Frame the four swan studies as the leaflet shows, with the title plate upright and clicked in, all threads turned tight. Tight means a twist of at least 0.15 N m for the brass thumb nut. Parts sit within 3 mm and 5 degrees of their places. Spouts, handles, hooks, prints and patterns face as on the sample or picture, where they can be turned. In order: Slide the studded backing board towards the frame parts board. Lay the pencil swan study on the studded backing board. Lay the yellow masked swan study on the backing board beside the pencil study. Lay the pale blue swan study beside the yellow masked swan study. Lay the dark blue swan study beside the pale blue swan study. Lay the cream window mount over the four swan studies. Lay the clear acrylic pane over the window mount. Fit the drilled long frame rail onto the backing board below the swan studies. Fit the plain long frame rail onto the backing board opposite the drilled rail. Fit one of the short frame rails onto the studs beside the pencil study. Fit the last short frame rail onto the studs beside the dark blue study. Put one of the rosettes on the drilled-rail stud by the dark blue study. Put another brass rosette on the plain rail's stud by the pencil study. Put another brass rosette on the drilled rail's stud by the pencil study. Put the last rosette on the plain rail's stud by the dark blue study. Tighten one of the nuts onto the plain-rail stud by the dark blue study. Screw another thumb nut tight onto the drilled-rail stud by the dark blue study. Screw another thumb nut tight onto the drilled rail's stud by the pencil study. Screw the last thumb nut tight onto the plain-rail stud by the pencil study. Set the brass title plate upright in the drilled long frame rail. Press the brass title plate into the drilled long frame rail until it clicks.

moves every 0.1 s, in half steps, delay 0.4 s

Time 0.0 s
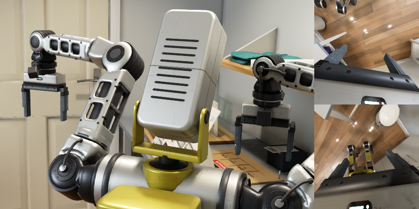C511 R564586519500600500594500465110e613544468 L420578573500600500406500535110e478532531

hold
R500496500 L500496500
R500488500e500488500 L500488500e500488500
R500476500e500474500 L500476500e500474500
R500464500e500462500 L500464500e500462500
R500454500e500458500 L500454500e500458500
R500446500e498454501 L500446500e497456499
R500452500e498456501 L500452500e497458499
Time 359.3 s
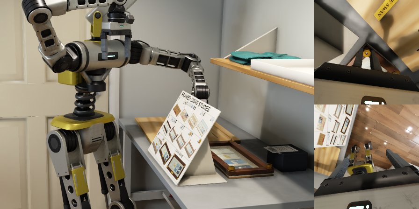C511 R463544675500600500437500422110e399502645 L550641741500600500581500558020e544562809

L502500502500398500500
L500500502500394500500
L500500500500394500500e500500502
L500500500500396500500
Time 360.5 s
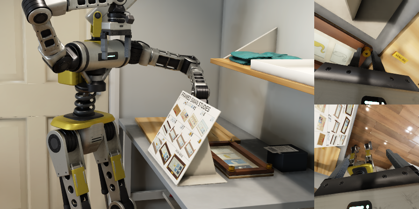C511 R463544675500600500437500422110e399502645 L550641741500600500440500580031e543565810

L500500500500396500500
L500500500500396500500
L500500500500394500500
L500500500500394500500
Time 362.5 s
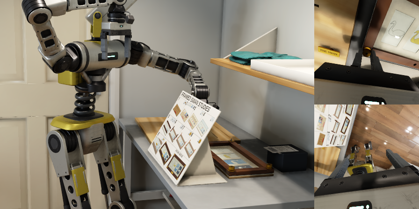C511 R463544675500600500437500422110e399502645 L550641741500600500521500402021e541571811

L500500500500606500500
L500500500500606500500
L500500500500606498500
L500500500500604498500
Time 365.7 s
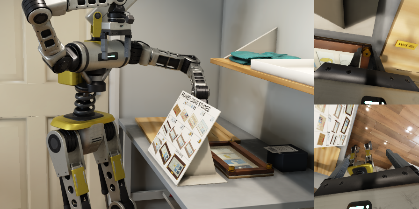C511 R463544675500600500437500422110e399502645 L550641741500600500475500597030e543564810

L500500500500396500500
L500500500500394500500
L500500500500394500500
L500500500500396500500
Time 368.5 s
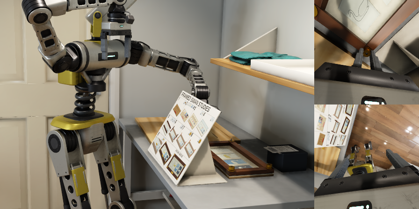C511 R463544675500600500437500422110e399502645 L550642741499600500418500443020e542568810

L500500500498606500500e504486499
L500500500498604500500
L500500500500604500500
L498500500500606498500
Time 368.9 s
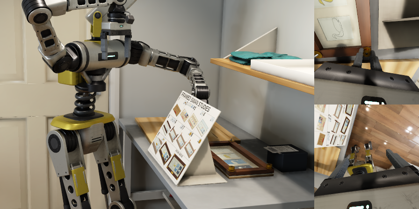C511 R463544675500600500437500422110e399502645 L550642741499600500402499518020e542567810

L498500500500606498500
L498500500500606500500
L498500500500604500500
L498500500500604500500
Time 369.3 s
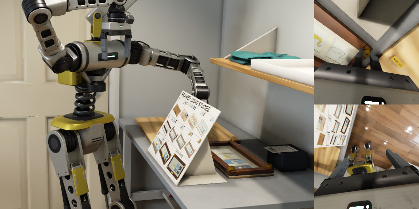C511 R463544675500600500437500422110e399502645 L550642741499600500443500582020e543565810

L498500500500606500500
L498500500500606500500e503490496
L498500500500606500500
L500500500500598500500
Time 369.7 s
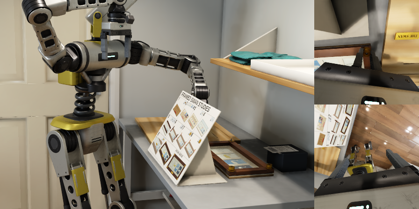C511 R463544675500600500437500422110e399502645 L550642741500600500517500599020e543564809

L500500500500562500500
L500500500500516500511
L500500500500460500500
L500500500500416500500
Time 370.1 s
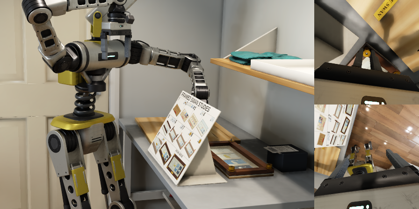C511 R463544675500600500437500422110e399502645 L550642741500600500582500558020e544562809

L500500500500398500500
L500500500500394500500e500502500
L500500500500394500500
L500500500500396500500
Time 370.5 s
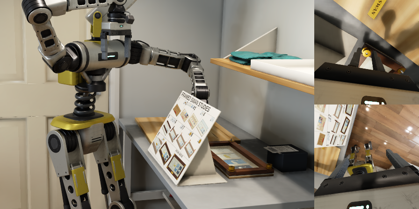C511 R463544675500600500437500422110e399502645 L550642741500600500580500560031e544563809

L500500502500396502500
L500500500500394502500
L500500500500394500500
L500500500500396500500
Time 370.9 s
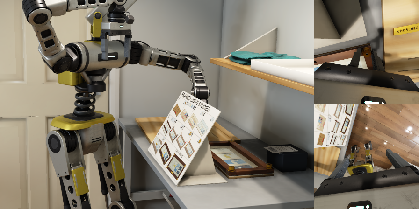C511 R463544675500600500437500422110e399502645 L550642741500600500514500599031e543564809

L500500500500396500500e500500500
L502500500500394500500
L500500500500394500500
L500500500500394500500
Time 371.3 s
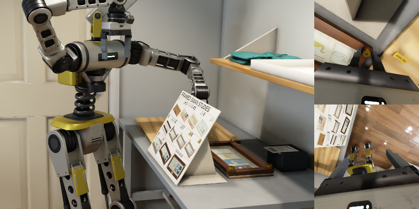C511 R463544675500600500437500422110e399502645 L550642741500600500440500580031e543565810

L500500500500396500500
L500500500500396500500
L500500500500394500500
L498500500500394500500
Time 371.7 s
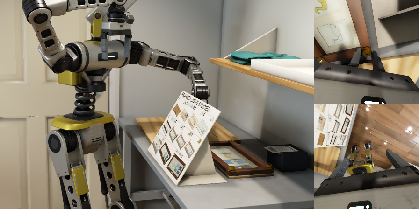C511 R463544675500600500437500422110e399502645 L550642741500600500401500513031e542566810

L500500500500396500500e500500500
L500500500500396500500
L502500500500394500500
L500502500500394500500
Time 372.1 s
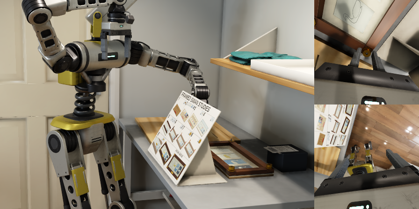C511 R463544675500600500437500422110e399502645 L550642741500600500421500439031e542568811

L500500500500396500500
L498500500500402500500
L500500500500438500500
L500500500500478500500
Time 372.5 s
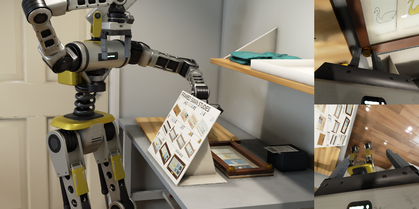C511 R463544675500600500437500422110e399502645 L550642741500600500487500401031e541569811

hold
hold
L500500500500544500481
L500500500500586500500
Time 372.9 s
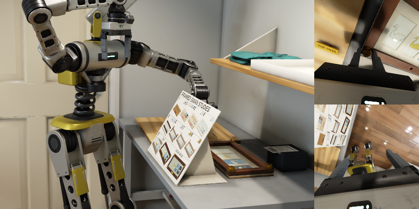C511 R463544675500600500437500422110e399502645 L550642741500600500542500409031e541571811

L500500500500602500500
L500500500500604500500e505488497
L500500500500606500500
L500500500500604500500
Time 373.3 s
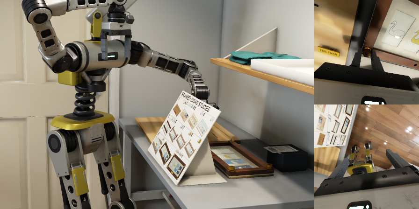C511 R463544675500600500437500422110e399502645 L550642741500600500521500402021e541571811

L500500500500604500500
L500500500500604500500
L500500500500604500500
L500500500500604500500
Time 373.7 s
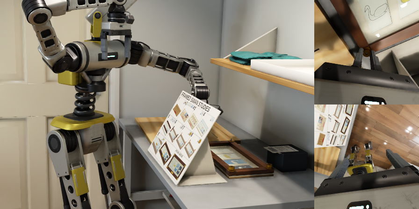C511 R463544675500600500437500422110e399502645 L550642741500600500447500415021e541569811

L500500498500604500500e505488497
L500500498500604500500
L500500498500606500500
L500500500498606500500
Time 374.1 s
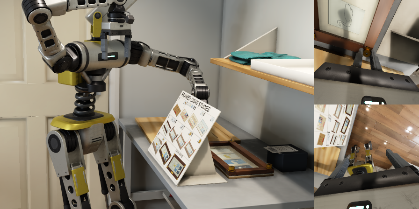C511 R463544675500600500437500422110e399502645 L550642741500600500403500477021e542568810

L498500500498604500500
L498500500500604500500
L498500500500604498500
L498500500500604500500e503490496
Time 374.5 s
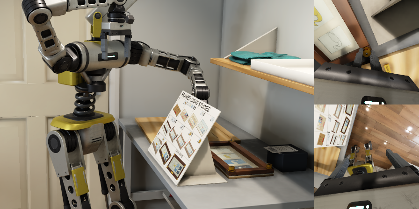C511 R463544675500600500437500422110e399502645 L550642741500600500415499552021e543566810

L498500500500604500500
L498500500500598500500
L498500500500562500500
hold
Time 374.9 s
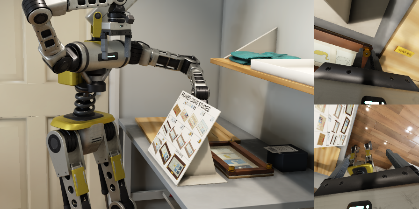C511 R463544675500600500437500422110e399502645 L551642741500600500475500597021e543565810

hold
hold
L498500500500546500500
L498500500500586500500
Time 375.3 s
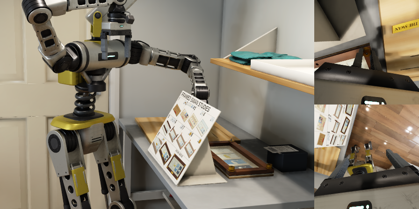C511 R463544675500600500437500422110e399502645 L551642741500600500531500595021e543564809

L498500500500564500500
L498500500502524500500
hold
hold
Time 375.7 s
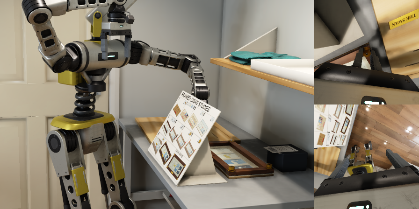C511 R463544675500600500437500422110e399502645 L550642741500600500552500586021e543564809

L498500500500544500500
L498500500500582500500
L500500500500564500500e502492498
hold
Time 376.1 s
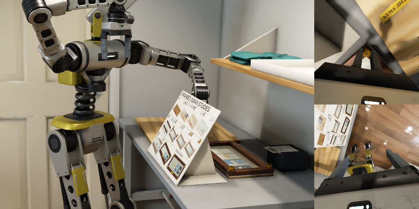C511 R463544675500600500437500422110e399502645 L550642741500600500567500574021e543563809

L500500500500506500500
hold
hold
L500500500500462500510
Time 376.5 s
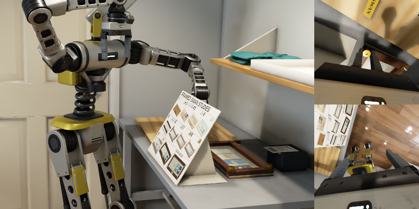C511 R463544675500600500437500422110e399502645 L550642741500600500590500543022e544562809

L500500500500424500500
L500500500500408500500
L500500502500408500500
L500500502500406500500
L500500500500412500500
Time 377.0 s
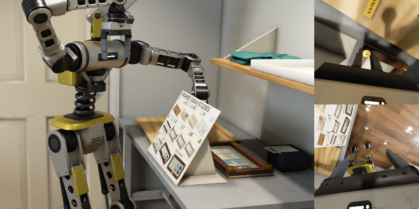C511 R463544675500600500437500422110e399502645 L550642741500600500586500552023e544562809

L500500500500446500500e500498500
L500500500500480500500
hold
hold
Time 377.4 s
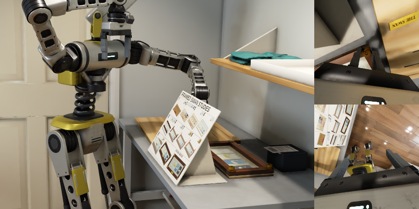C511 R463544675500600500437500422110e399502645 L550642741500600500533500594031e543564809

L500500500500512500480
L500500500500522500500
L500500500500516500500
hold
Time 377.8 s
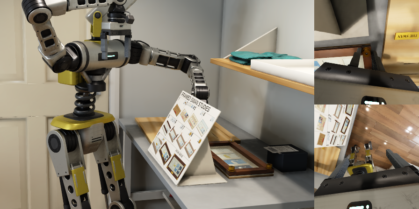C511 R463544675500600500437500422110e399502645 L550642741500600500508500600031e543564809

hold
hold
hold
L500500500500550500500
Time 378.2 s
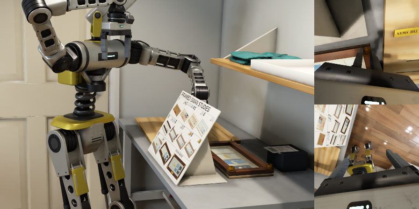C511 R463544675500600500437500422110e399502645 L550642741500600500518500598020e543564809

L500500500500588500500
L500500500500566500500
L500500500500526500500
hold
hold
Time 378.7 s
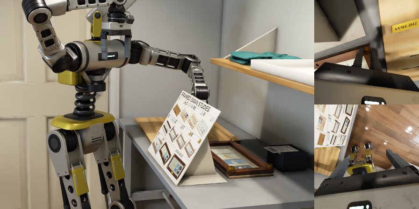C511 R463544675500600500437500422110e399502645 L550642741500600500540500592021e543564809

L500500500500548500500
L500500500500586500500
L500500500500564500500
hold
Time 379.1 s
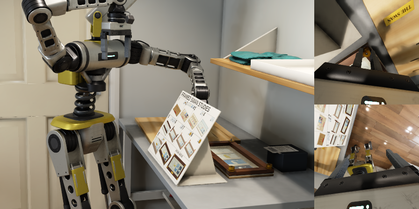C511 R463544675500600500437500422110e399502645 L550642741500600500557500582021e543563809

L500500500500504500500
hold
hold
L500500500500522500500
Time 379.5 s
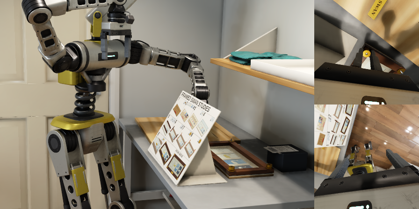C511 R463544675500600500437500422110e399502645 L550642741500600500585500553021e543563809

L500500500500542500500
L500500500500532500500
L500500500500514500500
hold
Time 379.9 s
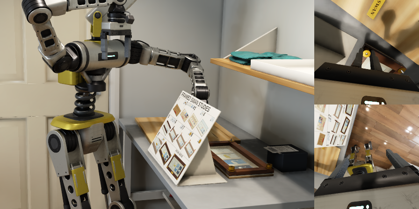C511 R463544675500600500437500422110e399502645 L550642741500600500586500550020e543563809

hold
L500500500500502500511
hold
hold
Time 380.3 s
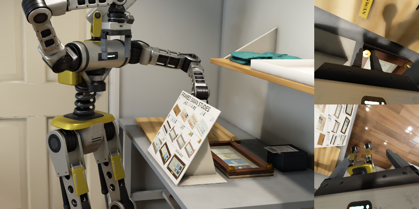C511 R463544675500600500437500422110e399502645 L550642741500600500594500535021e544563809

hold
L500490502500498500500
L501472506500494500500
L502466519500486500500
L504472531500474500500
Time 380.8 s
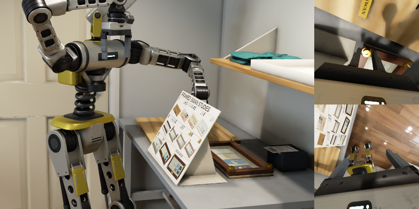C511 R463544675500600500437500422110e399502645 L550642741500600500594500534032e544563809

L508480544500466500500
L512484551500462500500
L518488554500462500503
L521492557500462500500
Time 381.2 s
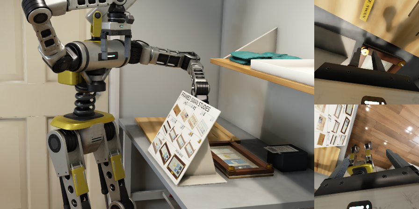C511 R463544675500600500437500422110e399502645 L551637744500600500591500541032e543561812

L525494562500462500500
L530498567500462500500
L535502570500462500500
L539504573500464500500
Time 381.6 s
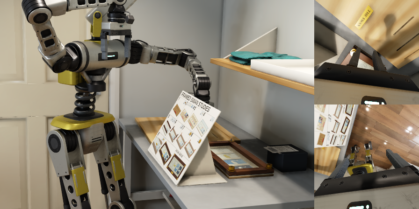C511 R463544675500600500437500422110e399502645 L554633755500600500576500565035e539558822

L539506579500464500500
L543510584502462500500
L544512588500462500500
L543514592500462500500
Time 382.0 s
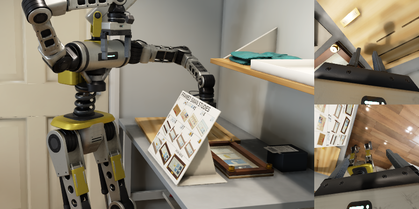C511 R463544675500600500437500422110e399502645 L561633770500600500554500584035e534555832

L540514596500462500500
L538514597500464500500
L534514598502464500500
L529514600502462500500
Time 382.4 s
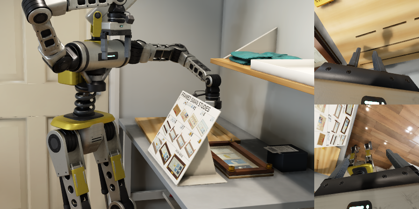C511 R463544675500600500437500422110e399502645 L570635788500600500529500596035e528553839

L525512601500462500500
L521508602500464500500
L517506601500464498500
L509504600500462498500
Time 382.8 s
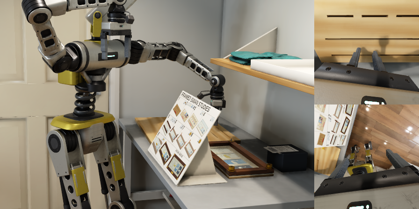C511 R463544675500600500437500422110e399502645 L578638810499600500501500600035e524551844

L503502598500462500500
L497500599500462500500e488500508
Re500504500 L493496597500462500500e486502511
L487492595502464500500
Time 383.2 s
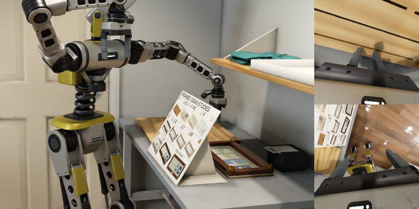C511 R463544675500600500437500422110e399502645 L582640832500600500473500596035e521550846

L482490592500464500500
L476490591500462500500
L475488587500464500500
L472486580502466500500
